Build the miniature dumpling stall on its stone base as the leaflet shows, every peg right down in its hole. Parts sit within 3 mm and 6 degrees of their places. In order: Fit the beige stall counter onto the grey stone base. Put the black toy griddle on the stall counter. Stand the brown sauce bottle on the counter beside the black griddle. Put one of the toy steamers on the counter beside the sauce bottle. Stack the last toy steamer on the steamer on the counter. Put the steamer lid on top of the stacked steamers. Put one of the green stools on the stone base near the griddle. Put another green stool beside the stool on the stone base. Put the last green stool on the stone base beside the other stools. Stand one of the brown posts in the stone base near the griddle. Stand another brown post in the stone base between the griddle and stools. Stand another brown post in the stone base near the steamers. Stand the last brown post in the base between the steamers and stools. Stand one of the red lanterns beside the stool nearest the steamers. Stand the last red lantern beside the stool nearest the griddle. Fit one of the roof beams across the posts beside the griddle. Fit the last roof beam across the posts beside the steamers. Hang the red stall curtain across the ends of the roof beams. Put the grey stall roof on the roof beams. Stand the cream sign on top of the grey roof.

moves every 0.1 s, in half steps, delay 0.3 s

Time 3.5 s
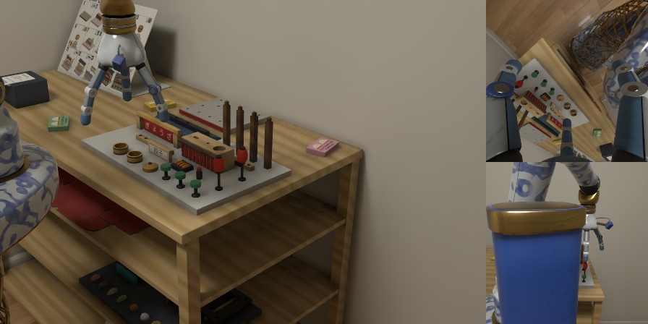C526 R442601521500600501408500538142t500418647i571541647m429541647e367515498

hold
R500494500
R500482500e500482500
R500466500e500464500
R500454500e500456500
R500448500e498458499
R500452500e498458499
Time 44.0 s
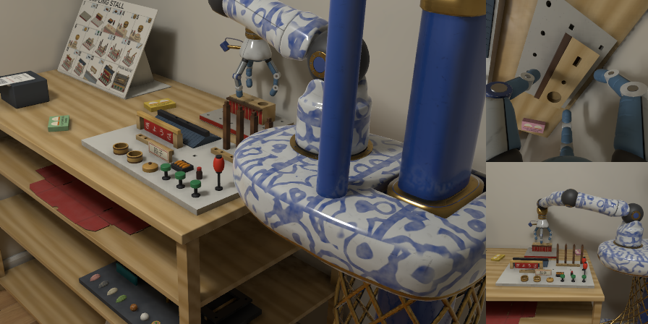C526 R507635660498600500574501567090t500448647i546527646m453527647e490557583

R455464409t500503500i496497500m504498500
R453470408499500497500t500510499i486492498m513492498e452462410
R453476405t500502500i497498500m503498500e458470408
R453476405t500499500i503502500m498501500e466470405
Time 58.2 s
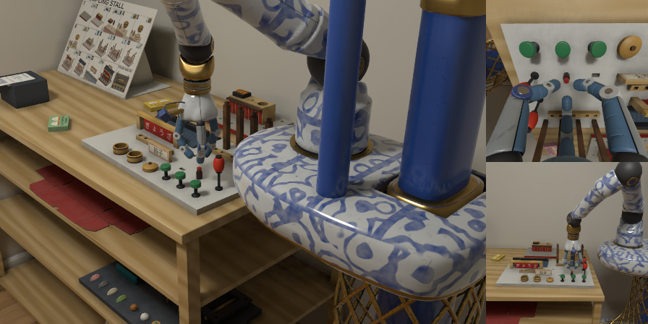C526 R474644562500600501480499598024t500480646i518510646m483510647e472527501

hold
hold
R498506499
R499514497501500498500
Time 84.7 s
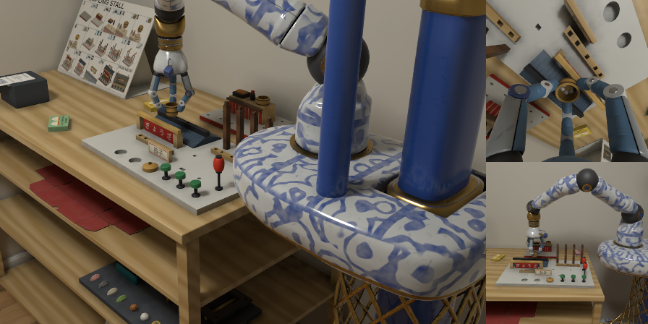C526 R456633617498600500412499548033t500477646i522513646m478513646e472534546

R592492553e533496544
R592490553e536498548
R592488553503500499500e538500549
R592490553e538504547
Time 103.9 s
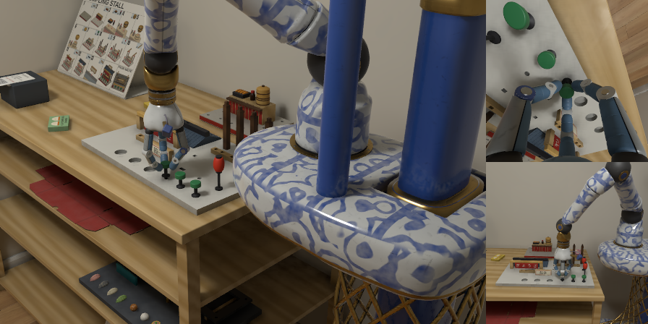C526 R455647561500600501405499532018t500483647i514508647m485509647e473523511

R519438562e517480524
R527456582e505492543
R528472594
R530484597
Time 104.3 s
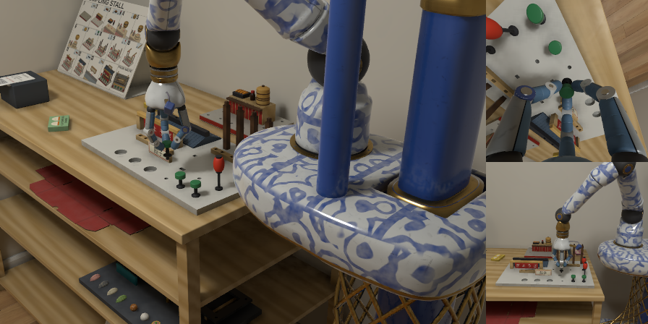C526 R457633567499600501405499532018t500483647i514508647m485509647e480516511

R530496597
R532502598e486526570
R530506597
R530510597
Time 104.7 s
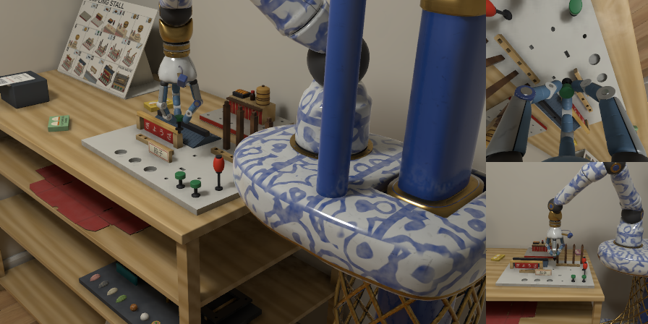C526 R462627585499600500405499532018t500483647i514508647m485509647e479516522

R531512595503500499500
R531514595
R530516594e504544574
R530518597e508548574
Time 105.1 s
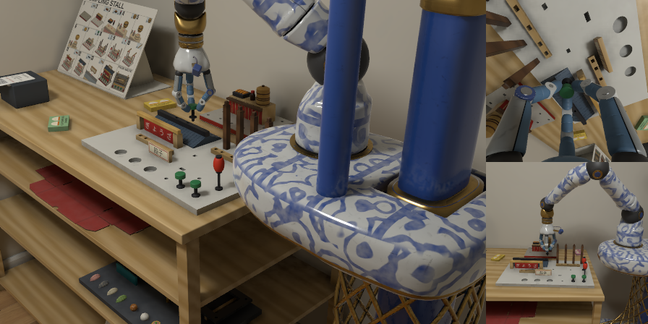C526 R469629607500600500405500531018t500483647i514508647m485509647e477523538

R531520595e516548576
R530522594e522550575
R528528594m509494495
R527532586
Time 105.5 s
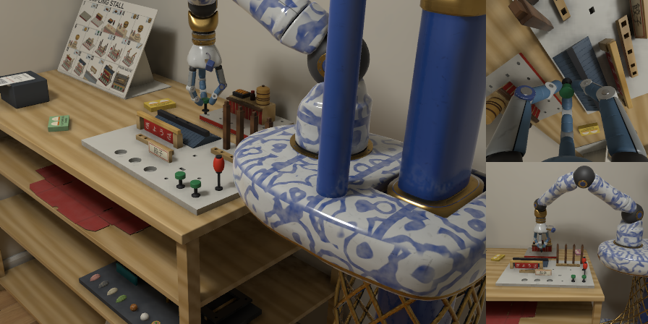C526 R475632628501600500405501531018t500483647i514508647m485509647e478532555

R522534570
R514534550
R507530526
R502524510
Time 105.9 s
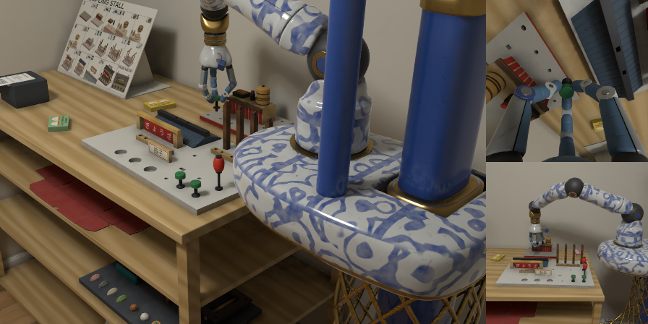C526 R482638648501600500405501531018t500483647i514508647m485509647e484545573

R499514502
Ri491494495
hold
hold
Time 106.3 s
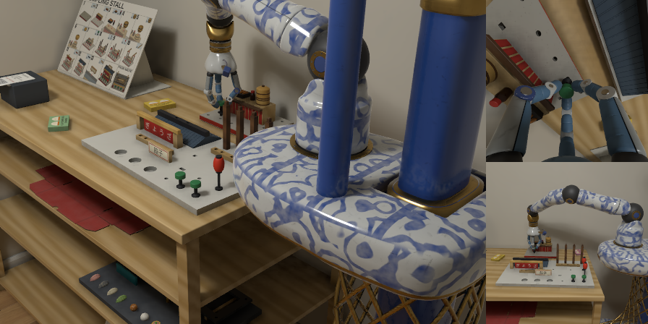C526 R484645655500600501405500531018t500483647i514508647m485508647e488552579

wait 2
R497500501501500498500
R497502501502500496500
R497506501
R500508500
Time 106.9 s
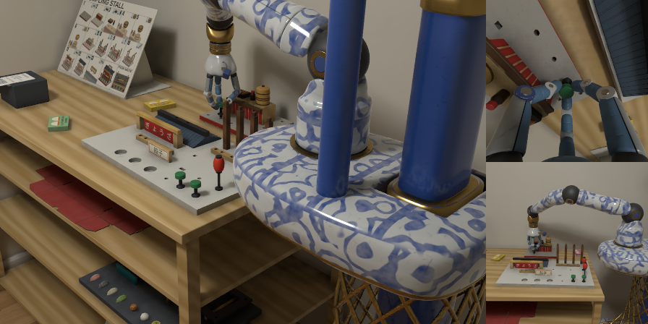C526 R484646655500600501405500531018t500482647i514508647m485508647e487552579

R500510500
R500510500
R500510500
R500508500
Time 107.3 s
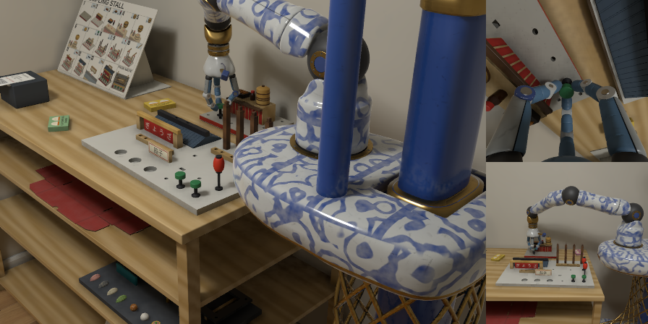C526 R483647655502600502405501531018t500482647i514508647m485508647e487554579

R500504500
hold
hold
R500500500t500504498i495497498m505497498
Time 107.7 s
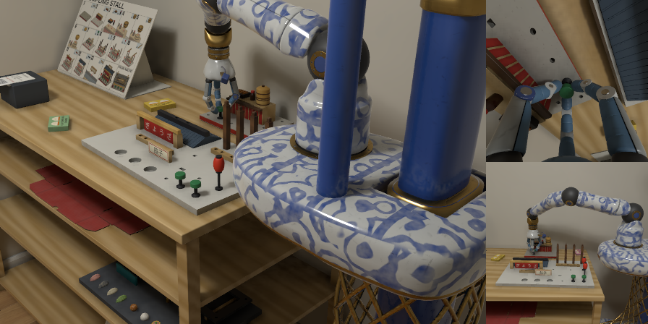C526 R483649655502600502405501531018t500482647i514508647m485508647e487555579

R500498500t500501500i499500500m500500501
Rt500499500i501500500m499500500
Rt500498500i501501500m499501500
R500494500i502501499m498501499
R500486500t500497499i502501499m498501499
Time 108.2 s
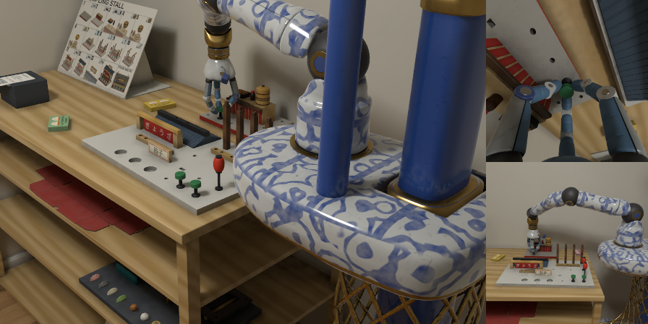C526 R483649655502600502405501531021t500481647i515509647m484509647e487554579

R499470497t500495500i505503500m496503500e494488490
R499452493t500496500
R497430476
R494418456
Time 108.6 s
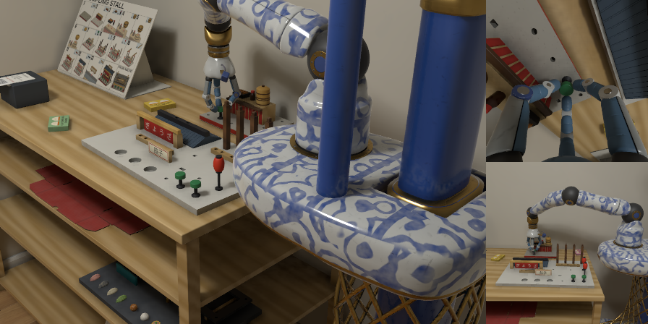C526 R483647655502600502405501531025t500479646i517510646m482510646e487554579

R487426434
R483442416e475432423
R481458402e475438419
R481472398e481442416
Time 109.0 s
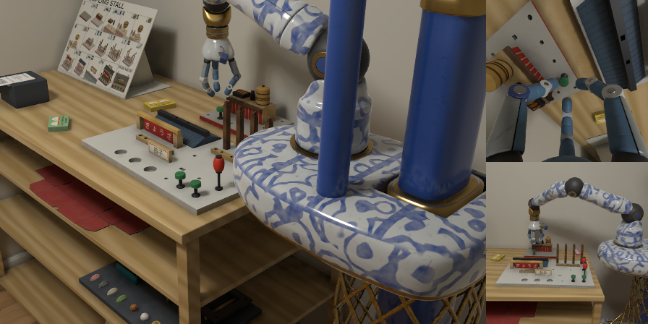C526 R482632649501600503405500531032t500475647i521512647m479512647e485543572

R480488395e487450417
R480498392e491456418
R480504392496500500500e496462421
R480508392e500468423
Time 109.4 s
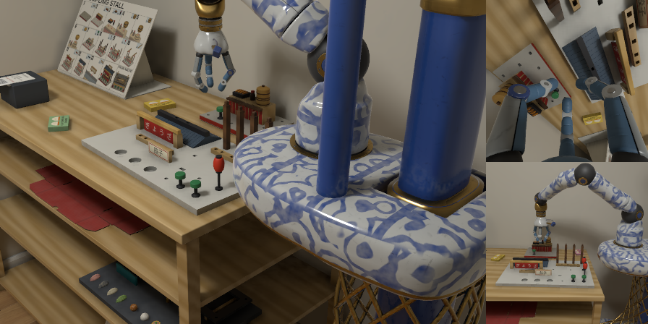C526 R478624627501600503405500532033t500475647i521512647m479512647e480528554

R480510392e503472425
R480512392e507472427
R481516393e508476429
R480518395497500501500e510482433
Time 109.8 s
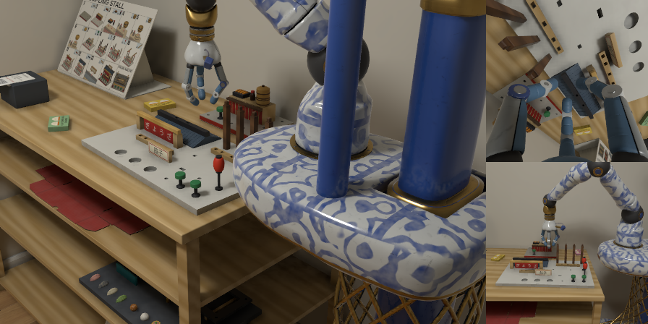C526 R473625601500600502405500532033t500475647i521512647m479512647e480517532

R480520397e511486436
R481522398e512488438
R481528398e509494444
R481536402e506500449
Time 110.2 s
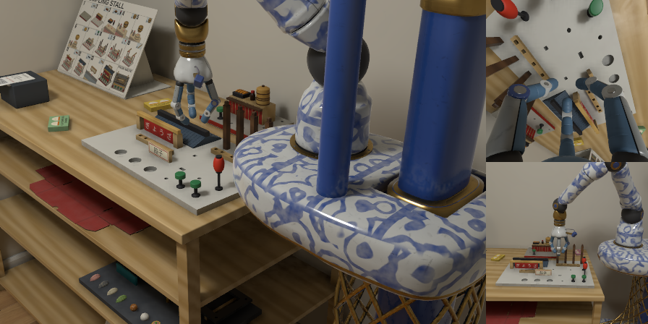C526 R469629578500600501405500532033t500475647i521512647m479512647e482513517

R484546415e495510461
R487552430e486518475
R493548458e481520492
R497536485499500502500e483516507
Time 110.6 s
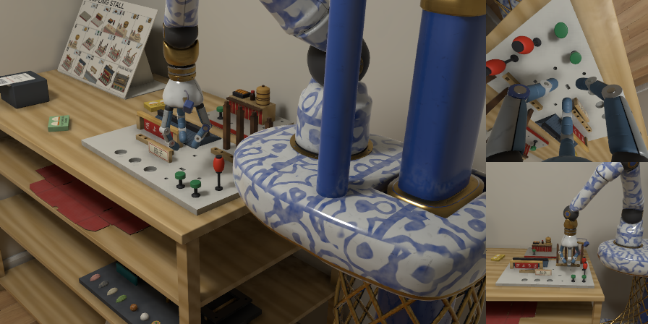C526 R466635559500600501405500532033t500475647i521512647m479512647e484512508

R499518497
hold
R502500501
hold
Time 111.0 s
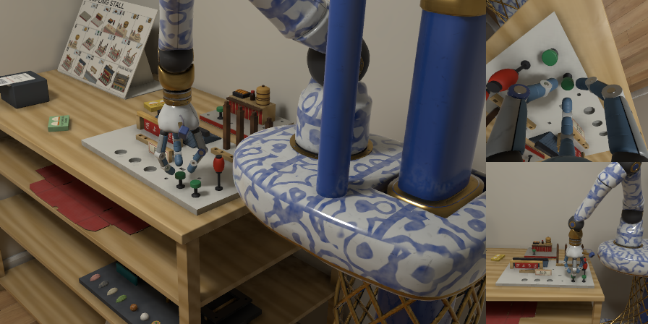C526 R464645551500600501405500532033t500475647i521512647m479512647e480516505

hold
R498508499
R497516501
R499518502497502501500
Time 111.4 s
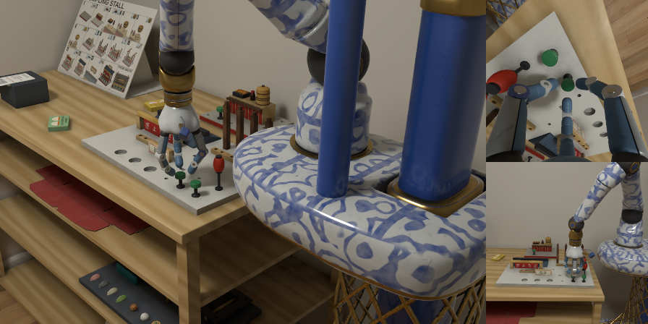C526 R464645551500600501405500532033t500475647i521512647m479512647e480516505

R500518500
R500512500500500500500
hold
hold
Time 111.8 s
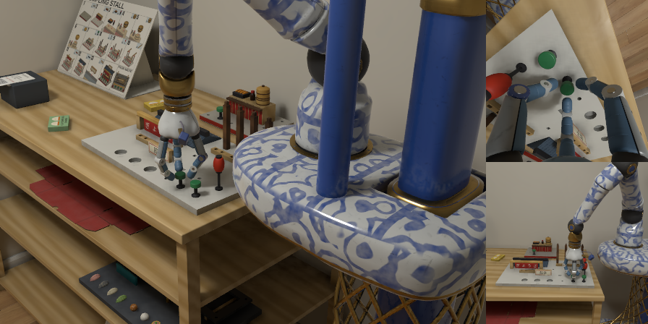C526 R464649551500600500405500533033t500475647i521512647m479512647e477519508

hold
Rt500505500i495497500m505497500
hold
Rt500505500i495497500m505497500
Rt500505500i495497500m505497500
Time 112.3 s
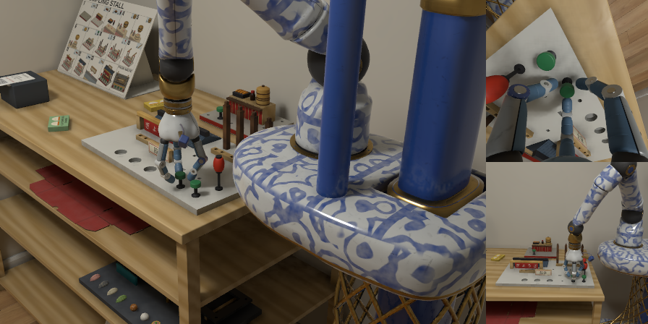C526 R464650551500600500405500532032t500476647i521512647m479512647e477519508

Rt500505500i495497500m505497500
Rt500501499i497499498m503498498
Rt500504497i493496496m507496496
Rt500508496i489494494m511494494
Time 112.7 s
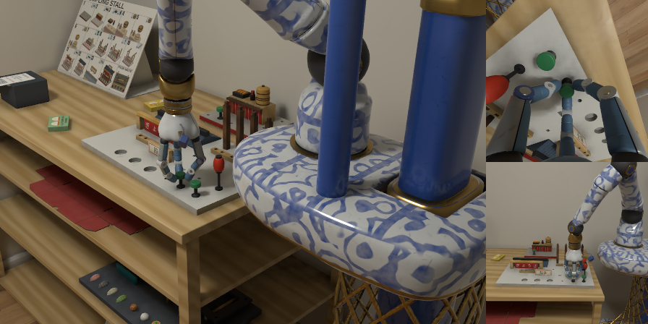C526 R464649551500600500405500532020t500481647i516509648m484509648e477519508

Ri490494495m510494495
hold
hold
R500490500
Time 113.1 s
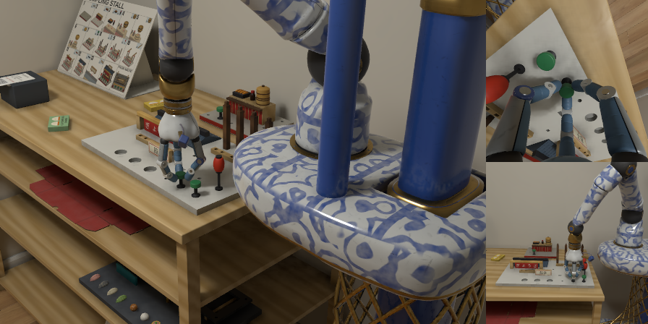C526 R464650551500600500405500532018t500482646i515508647m485509647e477519508

R500478500
R502464501
R503452504e528474481
R504432513e538466479
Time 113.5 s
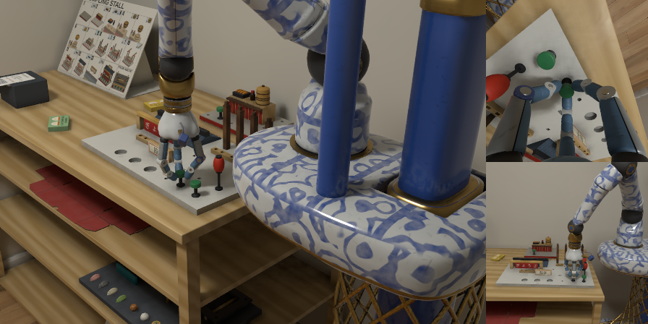C526 R464648551500600500405500532018t500482646i515508647m485509647e477518507

R507416526e545460487
R514418546e541464503
R519428567e528474519
R524444583e511486535
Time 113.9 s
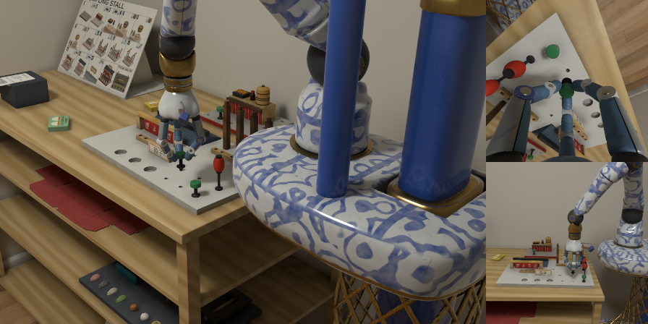C526 R464635553499600500405499532018t500482646i515508647m485509647e484512504

R529460592e496496546
R529474596e486506556
R529484599e482514560
R529492601e479518566
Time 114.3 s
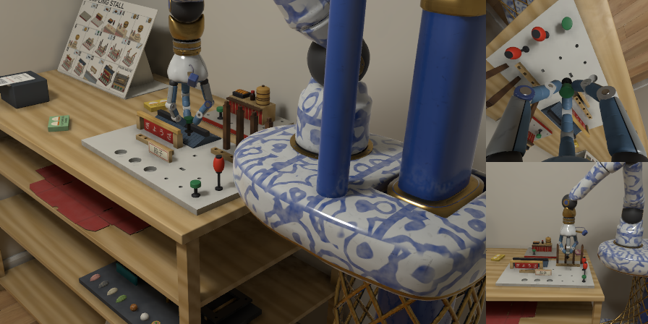C526 R470620571499600500405499532018t500482646i515508647m485509647e490506511

R530498602e479522570
R531504600e482526574
R529508599e485530576
R528510598e489534578
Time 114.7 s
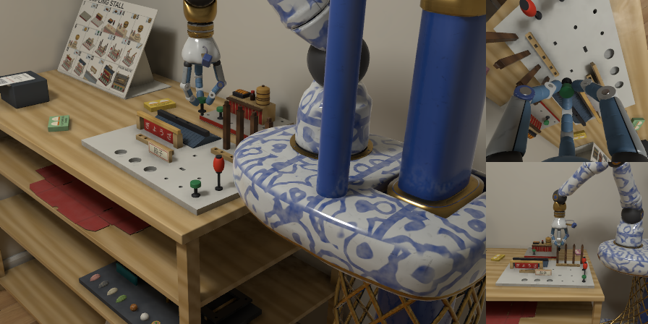C526 R475618590500600499405500532018t500482646i515508647m485509647e487509522

R529514599e493538578
R530520597e499542580
R529524596e503546581
R528532594504498502500e507550578
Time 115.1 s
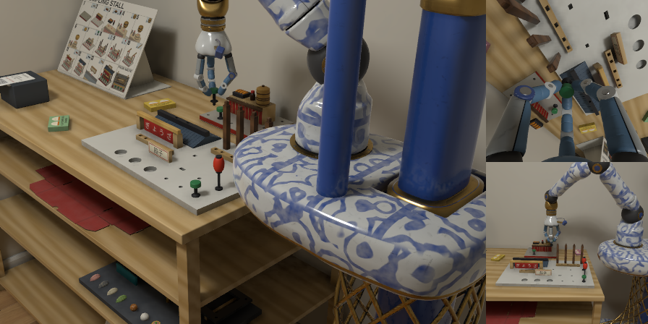C526 R482620612500600499405500532018t500482646i515508647m485509647e483516540

R525542590e511556578
R523554582e513562574
R520564569e513564566
R513566545
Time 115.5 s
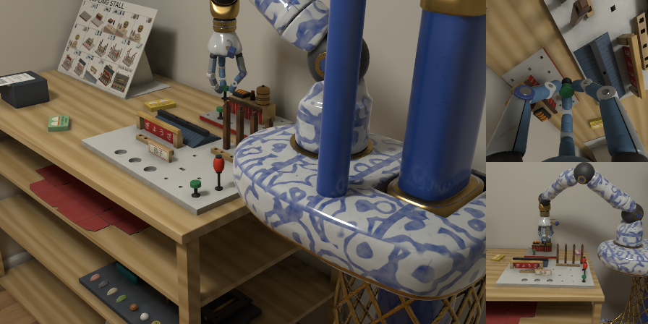C526 R488626633500600499405500531018t500482646i515508647m485509647e484526558

R506558523
R502544510
R498530504
R498516499
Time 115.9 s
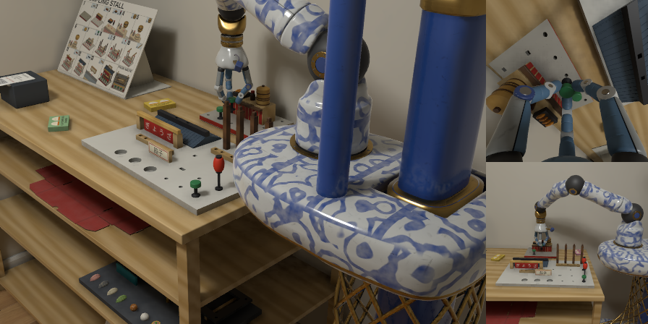C526 R492640646500600499405500531018t500482646i515508647m485509647e486540572

hold
hold
hold
hold
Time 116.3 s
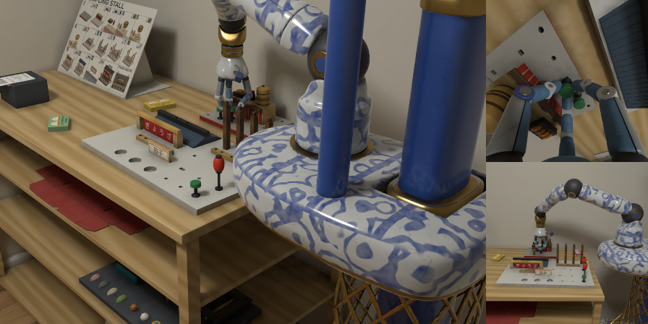C526 R492646647499600500405499531018t500482646i515508647m485509647e487544575

R500500500
R500504500499500497500
R500508500
R500510500
R500510500
R500510500
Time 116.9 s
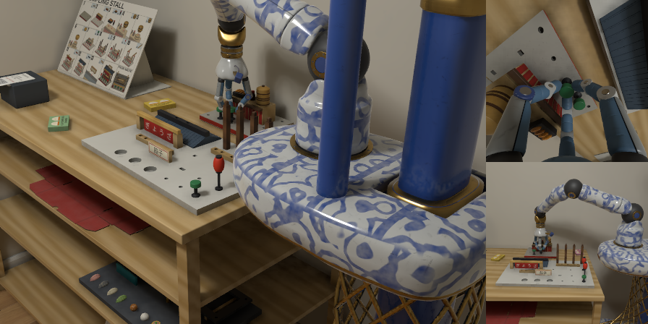C526 R492647647501600500405500531018t500482646i515508647m485509647e486545575

R500510500
R500506500
hold
hold
